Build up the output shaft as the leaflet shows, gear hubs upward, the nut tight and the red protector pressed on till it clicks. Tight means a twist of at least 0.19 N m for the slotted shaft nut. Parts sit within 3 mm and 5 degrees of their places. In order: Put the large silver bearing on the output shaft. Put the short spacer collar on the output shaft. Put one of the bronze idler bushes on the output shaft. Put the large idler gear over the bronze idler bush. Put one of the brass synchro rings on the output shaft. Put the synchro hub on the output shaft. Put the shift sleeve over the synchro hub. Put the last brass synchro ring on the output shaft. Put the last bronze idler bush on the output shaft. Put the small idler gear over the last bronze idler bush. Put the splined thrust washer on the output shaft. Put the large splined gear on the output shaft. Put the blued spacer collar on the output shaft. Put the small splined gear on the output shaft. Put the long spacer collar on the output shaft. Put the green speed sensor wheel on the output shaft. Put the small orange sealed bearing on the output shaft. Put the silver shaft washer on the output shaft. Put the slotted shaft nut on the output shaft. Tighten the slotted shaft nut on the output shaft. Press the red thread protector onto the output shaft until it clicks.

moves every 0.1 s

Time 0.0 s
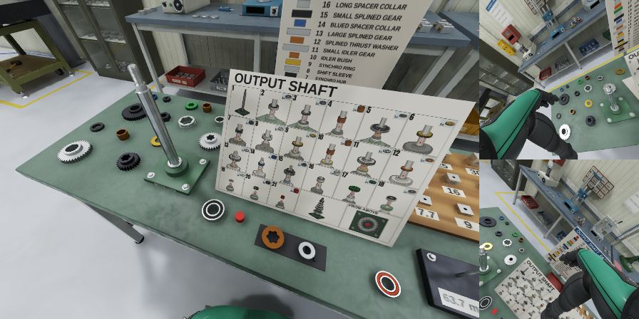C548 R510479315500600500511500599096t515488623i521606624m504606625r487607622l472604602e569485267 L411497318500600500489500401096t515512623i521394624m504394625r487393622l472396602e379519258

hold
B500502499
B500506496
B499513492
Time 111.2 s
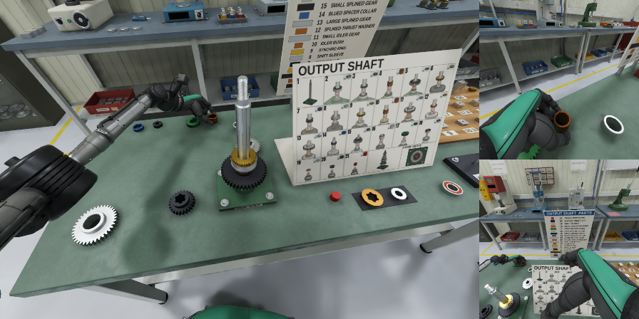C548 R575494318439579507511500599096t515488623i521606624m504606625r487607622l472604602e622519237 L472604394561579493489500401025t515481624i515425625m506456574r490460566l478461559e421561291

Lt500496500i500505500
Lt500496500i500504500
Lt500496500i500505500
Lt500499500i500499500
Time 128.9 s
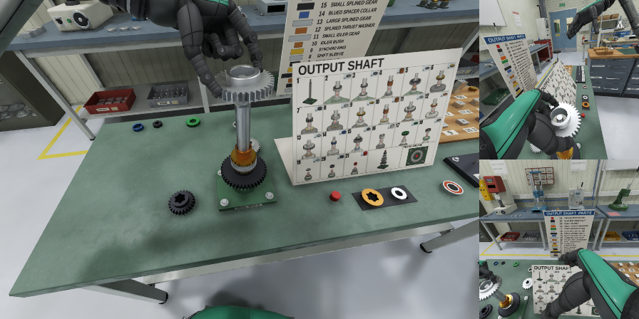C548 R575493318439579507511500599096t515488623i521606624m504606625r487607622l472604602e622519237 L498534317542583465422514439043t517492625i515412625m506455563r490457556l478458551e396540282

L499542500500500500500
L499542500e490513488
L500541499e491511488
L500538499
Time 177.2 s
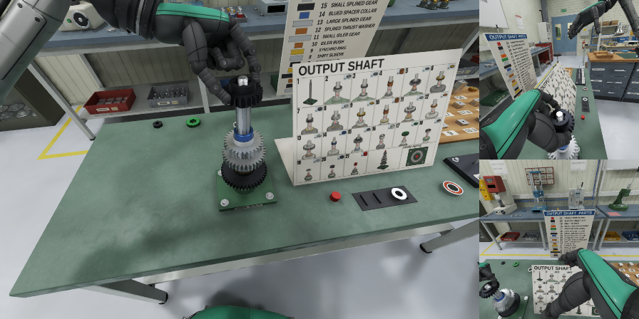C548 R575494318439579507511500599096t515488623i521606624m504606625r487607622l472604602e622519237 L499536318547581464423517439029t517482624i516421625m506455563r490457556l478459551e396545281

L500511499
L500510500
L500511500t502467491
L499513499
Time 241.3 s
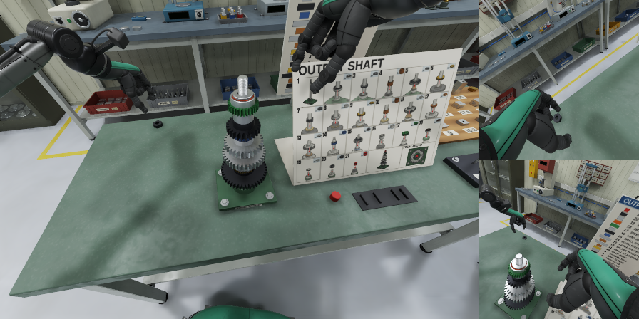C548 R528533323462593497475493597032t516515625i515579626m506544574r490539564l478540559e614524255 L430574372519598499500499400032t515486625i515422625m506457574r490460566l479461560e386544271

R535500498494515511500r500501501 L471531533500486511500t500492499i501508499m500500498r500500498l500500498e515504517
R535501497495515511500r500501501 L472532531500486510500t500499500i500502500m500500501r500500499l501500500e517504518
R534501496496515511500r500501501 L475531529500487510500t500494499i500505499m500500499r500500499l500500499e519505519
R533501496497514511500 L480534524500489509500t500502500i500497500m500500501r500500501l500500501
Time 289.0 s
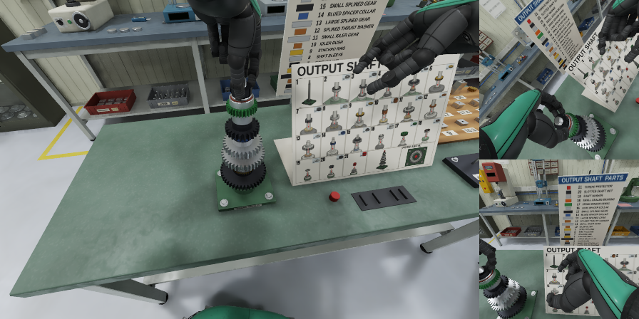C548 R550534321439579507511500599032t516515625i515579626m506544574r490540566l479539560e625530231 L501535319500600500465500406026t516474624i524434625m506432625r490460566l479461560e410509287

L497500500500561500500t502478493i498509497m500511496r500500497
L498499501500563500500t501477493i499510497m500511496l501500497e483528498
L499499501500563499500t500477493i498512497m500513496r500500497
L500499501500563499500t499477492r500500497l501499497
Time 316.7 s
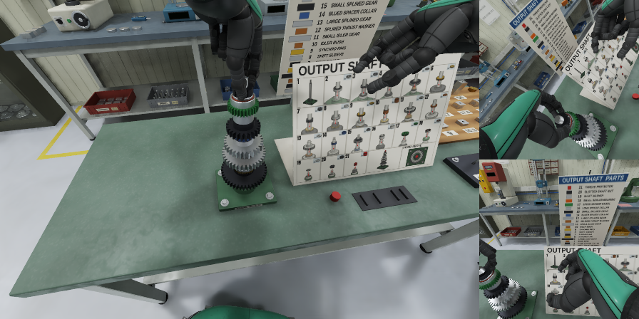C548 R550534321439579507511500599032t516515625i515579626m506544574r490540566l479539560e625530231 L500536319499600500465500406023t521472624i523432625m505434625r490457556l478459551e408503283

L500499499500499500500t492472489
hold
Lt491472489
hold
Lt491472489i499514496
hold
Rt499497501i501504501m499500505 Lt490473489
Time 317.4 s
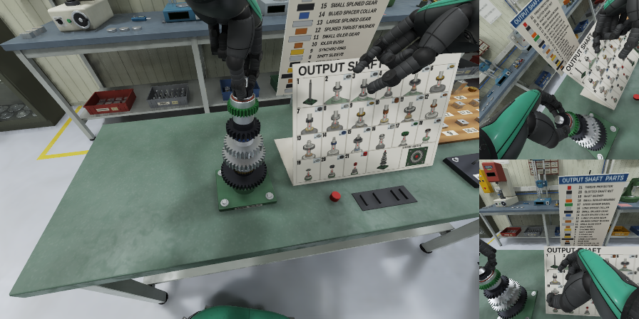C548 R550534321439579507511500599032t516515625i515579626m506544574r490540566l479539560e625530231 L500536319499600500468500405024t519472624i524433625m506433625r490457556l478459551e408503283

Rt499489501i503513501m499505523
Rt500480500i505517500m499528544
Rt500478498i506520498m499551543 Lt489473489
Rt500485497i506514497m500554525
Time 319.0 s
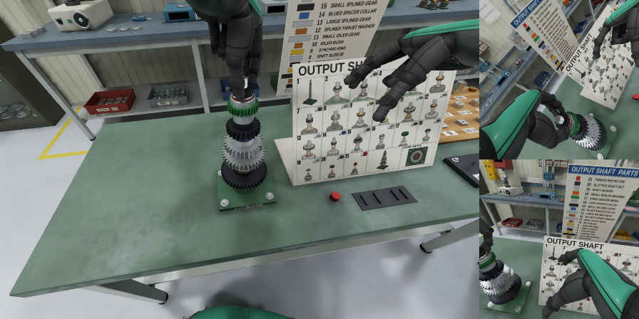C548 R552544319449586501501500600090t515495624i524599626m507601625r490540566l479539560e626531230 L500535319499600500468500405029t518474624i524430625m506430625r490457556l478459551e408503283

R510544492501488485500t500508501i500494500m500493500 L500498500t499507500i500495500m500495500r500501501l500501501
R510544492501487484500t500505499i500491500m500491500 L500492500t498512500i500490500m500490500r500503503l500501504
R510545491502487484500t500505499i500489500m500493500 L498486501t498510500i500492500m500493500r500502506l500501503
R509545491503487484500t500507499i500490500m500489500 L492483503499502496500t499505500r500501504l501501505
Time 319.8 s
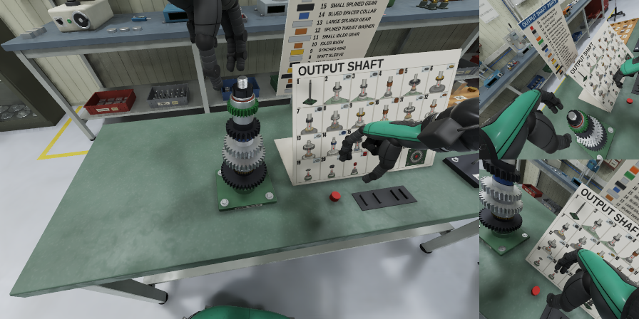C548 R562582312491600497467500594045t515516625i524576626m506576625r490540566l479539560e627536224 L493532322514599495461501408050t515486624i524421625m506421625r490460563l479461559e397510279

R505543494504492491500t500500499i500497500m500498500 L471524511493507485500r500500502l500500501e465533477
R503534496502496495500t501505499i500493499m500493499r500500499l500500498 L472524510492508485500r500500502e471528475
R502524498501499498500t500503500i500498500m500497500r500500501l500500499 L472524510492508485500
R501512499t500506499i500497499m500498499r499500500 L472524511492507486500
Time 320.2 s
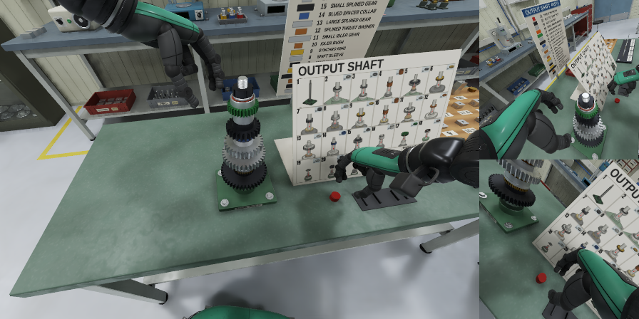C548 R564596311500600500460500592034t515521624i524570625m506570625r490540565l479539559e627538223 L482542325533593482451500413050t515486624i524421625m506421625r490460565l479461560e385522269

Rt499500500i500501500m500501500r500500501l500500501 L472525511492507486500
R500500500t500500501 L474523510492507487500
Rt500499501 L476520509492506488500
L482515507494505491500
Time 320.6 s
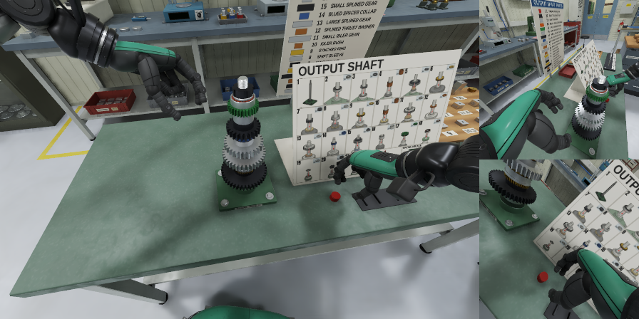C548 R564598311500600500460500592034t515522625i524571625m506571625r490540566l478539560e627538223 L472551329547583468443500418050t515486624i524421625m506421625r490460566l479461560e380530263

L489510505496503494500
L495505502
hold
hold
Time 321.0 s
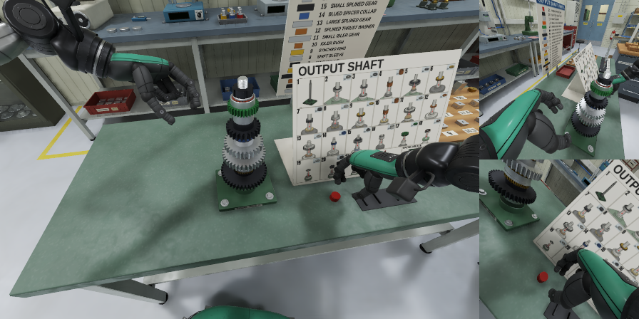C548 R564598311500600500460500592034t515522625i524571625m506571625r490540566l478539560e627538223 L469553330550579464441501419050t515486624i524421625m506421625r490460566l479461560e380532262

hold
R495503498500499499500
R490507497
R486511496
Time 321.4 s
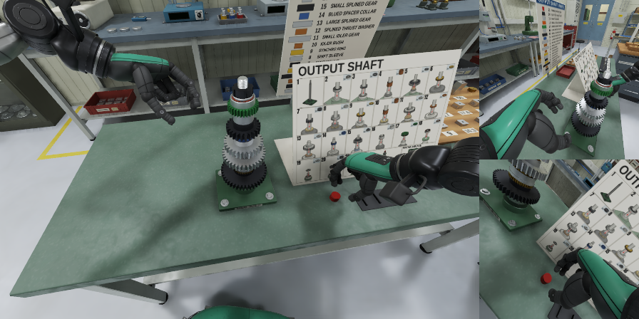C548 R562599310500600500459500591034t515522625i524571625m506571625r490540566l478539560e627539224 L470553330550579464441500419050t515486624i524421625m506421625r490460566l479461560e380532262

R487513496
R491513497
R496512498
hold
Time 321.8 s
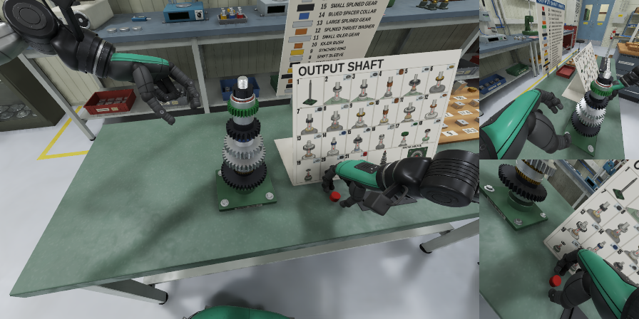C548 R559605309501600500459500591034t515522625i524571625m506571625r490540566l478539560e626541226 L470553330550579464441500419050t515486624i524421625m506421625r490460566l479461560e380532262

hold
hold
R500500500t500507499i500495500m500496500
hold
Rt500506500i500495500m500496500
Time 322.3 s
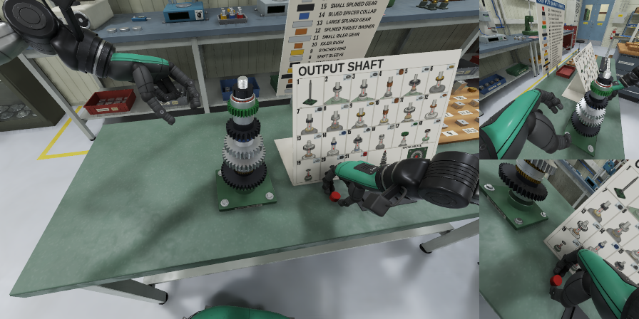C548 R559605309501600500459500591024t515528624i524566625m506568625r490540566l478539560e626541226 L470553330550579464441500419050t515486624i524421625m506421625r490460566l479461560e380532262

Rt500503500i500495500m500496500
Rt500503500i500495500m500496500
Rt500504500i500495500m500496500
Rt500499500i500499500m500496500
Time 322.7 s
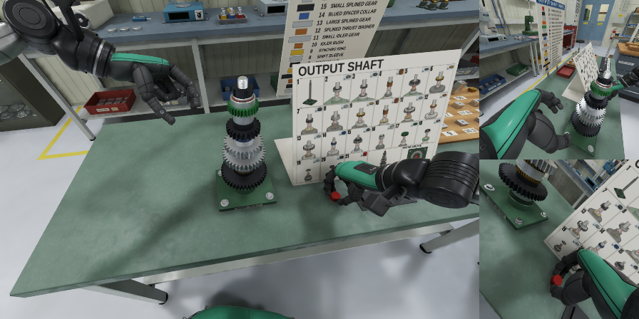C548 R559605309501600500459500591018t515530625i524562626m506563625r490540566l478539560e626541226 L470553330550579464441500419050t515486624i524421625m506421625r490460566l479461560e380532262

Rm500495500
Rt500504499i500497499m500499500
Rt501512498i499495499m500499499r500500498l500500498
Rr500500497l501500497
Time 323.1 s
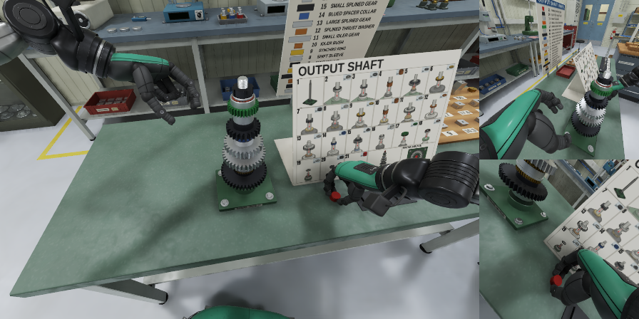C548 R559605309501600500459500591016t515531624i524561626m507563625r490540565l478539559e626541226 L470553330550579464441500419050t515486624i524421625m506421625r490460566l479461560e380532262

Rt501508498
Rt501508497i499494498m499496498r500500497l501501497
R500498500t501509497i499493498m499495498r500500497
R500491500r500500497l500500498
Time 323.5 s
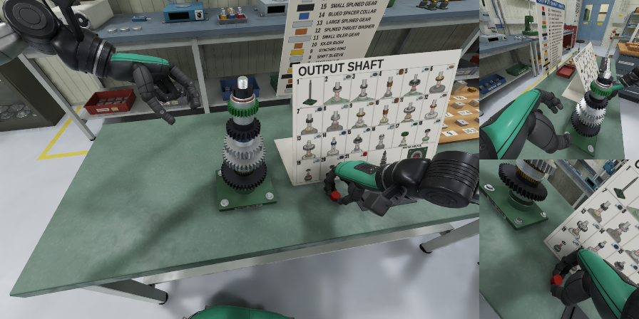C548 R559604309501600500459500591015t515532624i524561626m506562625r490540561l479540555e626541226 L470553330550579464441500419050t515486624i524421625m506421625r490460566l479461560e380532262

R499481500t501510497r500500497l500500498
R494468502l500500498e500491504
R489459504r500501497l500501498
R480454507500499500500t502511497i499493498m500495498l500501498
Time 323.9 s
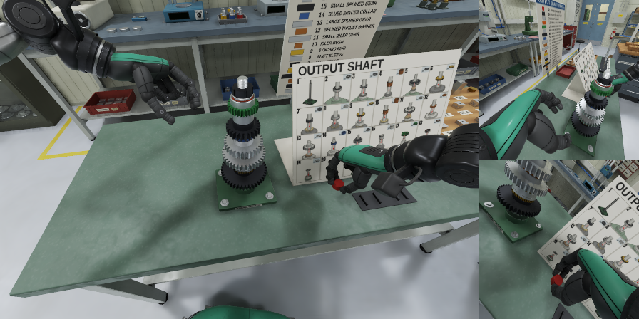C548 R556591310501600500459500591015t514532624i524561626m506562625r491541558l479540553e626538227 L470553330550579464441500419050t515486624i524421625m506421625r490460566l479461560e380532262

R473455509
R469454511500498500500r499501499l500501499
R469454511t502512497r499501499
R469454510
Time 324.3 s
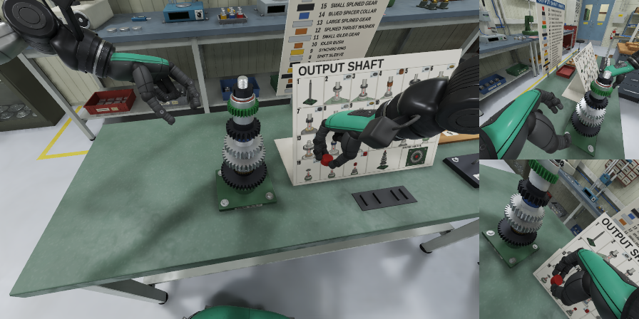C548 R543572314500600500457500591014t515532624i524560626m506562625r490542557l478542551e623536240 L470553330550579464441500419050t515486624i524421625m506421625r490460566l479461560e380532262

R468454510500499500500i498493497r500501499e482484539
R468454510t502512496
R468454509t502513496r500501499
R467456508i499492498
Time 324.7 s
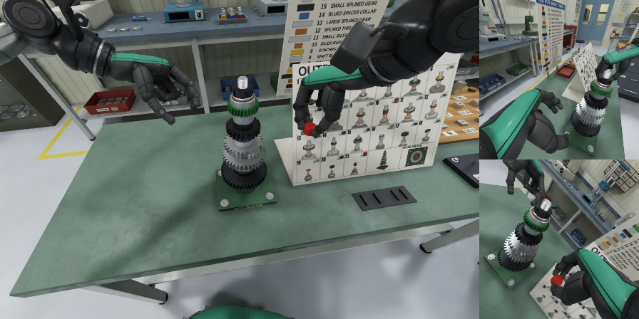C548 R530554318501600500457500590014t515532624i524561625m506562625r490543556l478542551e615530256 L470553330550579464441500419050t515486624i524421625m506421625r490460566l479461560e380532262

R466455508
R465456507
R465456506
R466460505500499500500
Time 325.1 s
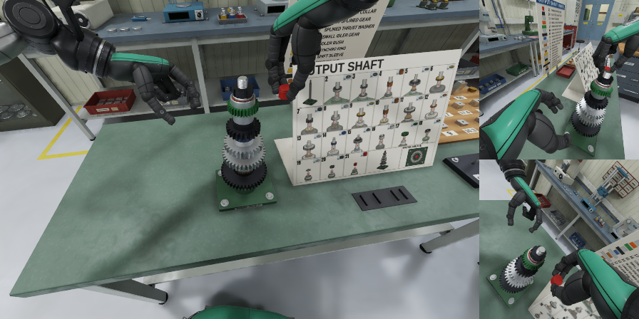C548 R516536321501600500457500590014t515532624i524560626m506562625r490543556l478542551e602521269 L470553330550579464441500419050t515486624i524421625m506421625r490460566l479461560e380532262

R467464504500497500500
R474474503500496500500
R482483502501496500500
R491492500501497501500
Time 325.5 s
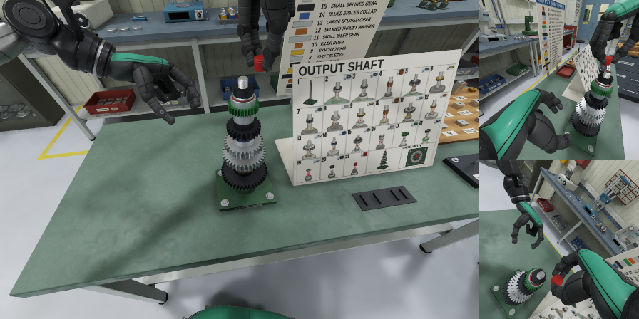C548 R507527322501600500452500588014t515532624i524560626m506562625r490543556l478542551e592514275 L470553330550579464441500419050t515486624i524421625m506421625r490460566l479461560e380532262

R497496499
hold
R501500500500500500500
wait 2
R500499500
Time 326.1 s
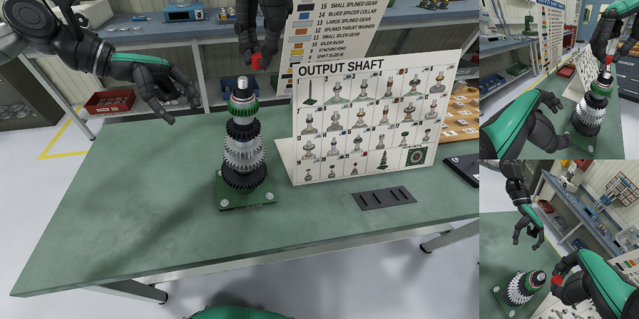C548 R506526322500600500451500587014t515532624i524560626m506562625r490543556l478542551e591514275 L470553330550579464441500419050t515486624i524421625m506421625r490460566l479461560e380532262

hold
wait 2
R493501496
R486502492
R483505490
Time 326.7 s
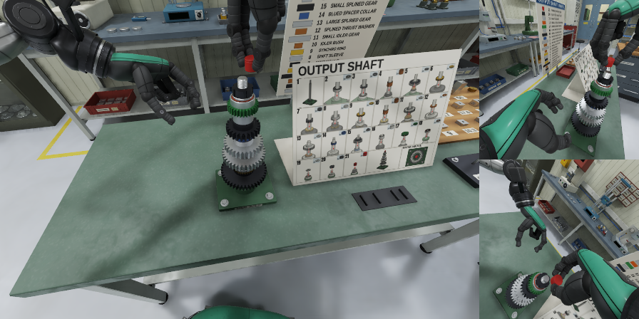C548 R503527320500600501451500587014t515532624i524560626m506562625r490543556l478542551e590514276 L470553330550579464441500419050t515486624i524421625m506421625r490460566l479461560e380532262

R486507492
R493509495
R498508498
R500505500
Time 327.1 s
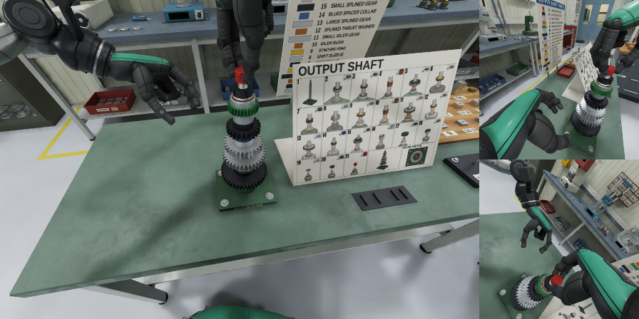C548 R500530319500600500451500587014t515532624i524560626m506562625r490543556l478542551e588514277 L470553330550579464441500419050t515486624i524421625m506421625r490460566l479461560e380532262

Rt501512497i498491497
hold
hold
R501502500t502519493i498489495m500492496
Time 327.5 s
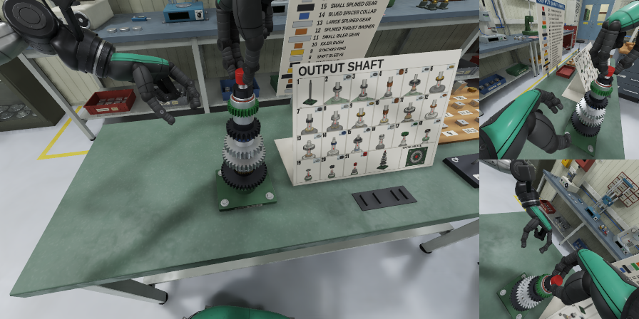C548 R500530319500600500451500587014t514532624i524559625m506562625r490543556l478542551e588515277 L470553330550579464441500419050t515486624i524421625m506421625r490460566l479461560e380532262

R501504500t503522492i497488495m500490496
R500506500t503524491i497487495m500489496
R500506500
R500506500
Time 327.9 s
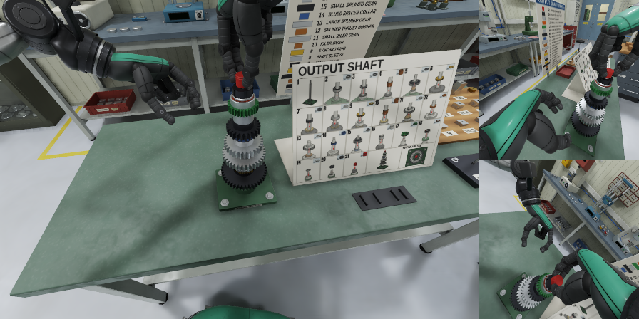C548 R500532319500600501451499587013t514533624i523559625m506561625r490543556l478542551e589515277 L470553330550579464441501419050t515486624i524421625m506421625r490460566l479461560e380532262

R501507500
hold
hold
R501502501
R501498501
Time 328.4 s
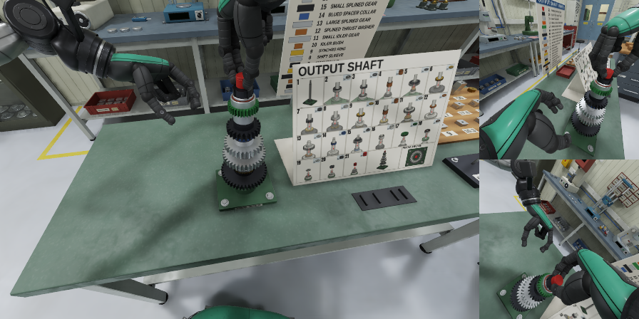C548 R500532319500600501451499587013t514533624i523559625m506561625r490543556l478542551e589516277 L470553330550579464441501419050t515486624i524421625m506421625r490460566l479461560e380532262

R500497501
R501497500
R501497500
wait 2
Rt502512497i499493498m500494498
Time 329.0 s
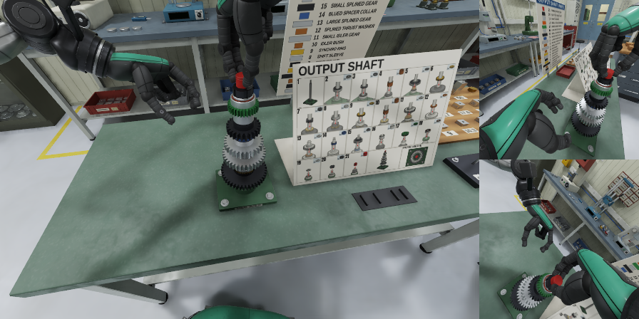C548 R500532319500600500451500587013t514532624i524559625m506561625r490543556l478542551e589515277 L470553330550579464441500419050t515486624i524421625m506421625r490460566l479461560e380532262

R501496500t499500500i500499500m500499500
Rt500499500i500501500m500501500
Rt500499500i499501500m500502500
R500498500t500499499i499502499m500502499
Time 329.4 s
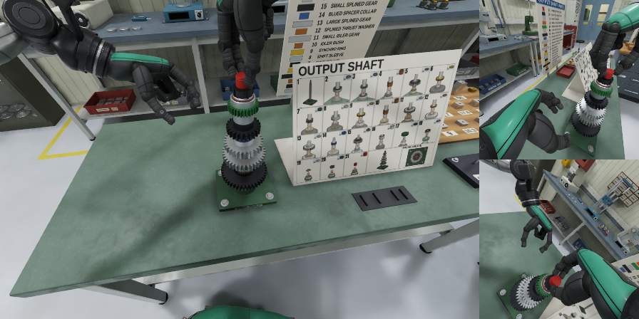C548 R500531319500600501451500587018t514530625i524562626m506563626r490543556l478542551e589515277 L470553330550579464441500419050t515486624i524421625m506421625r490460566l479461560e380532262

R500498500t500498499i500502499m500503499
R500492500t500492500i500509500m500508500r500500503l500498502
R501485499t501490500i500511500m500509500r500499504l501497503
R509480500498503503500t501493500i500508500r500498507l501498505
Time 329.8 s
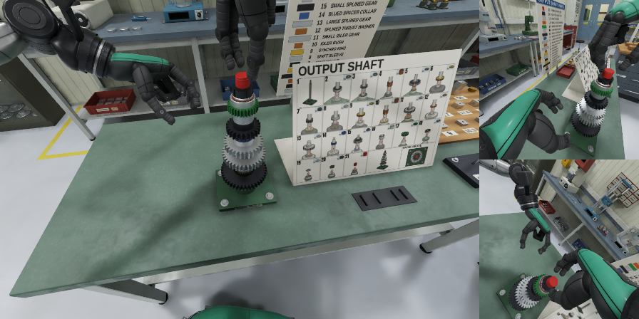C548 R501527319500600500452500587035t515521624i524572625m506572625r490542559l479539554e588513277 L470553330550579464441500419050t515486624i524421625m506421625r490460566l479461560e380532262

R518480501496506506500
R529490502495510510500r500500503l500500503e524503486
R536501502495512512500r500500502e532512482
R539508502495513513500r500500502l500500502e535518479
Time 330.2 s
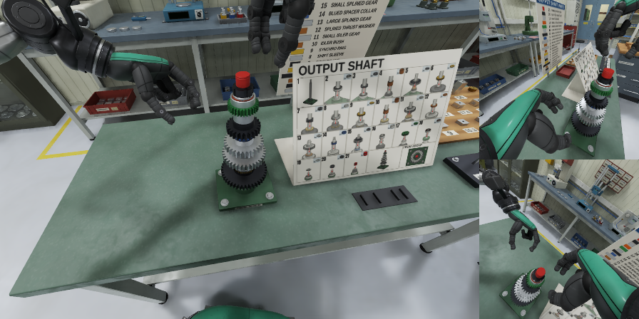C548 R512524319485599495465500594038t515520624i524573625m506573625r490541564l478539557e596515271 L470553330550579464441500419050t515486624i524421625m506421625r490460566l479461560e380531262

R539509502495513513500
R538509502496513513500r500500502l500500502
R538508502496513513500
R538508501497512513500
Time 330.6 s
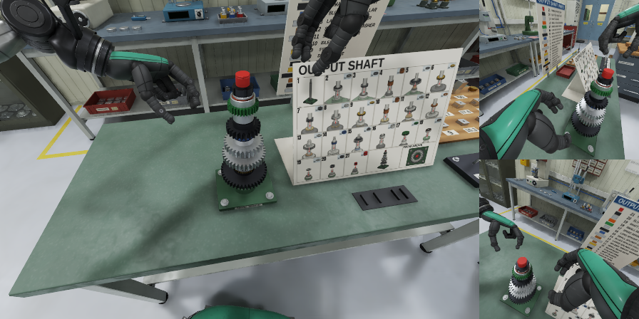C548 R527527320466594494482500598038t515520624i524573625m506573625r490541566l478539560e610523261 L470553330550579464441501419050t515486624i524421625m506421625r490460566l479461560e380531262

R538509501498512514500
R538509501499513514500
R537509501499513513500
R535508501499512512500
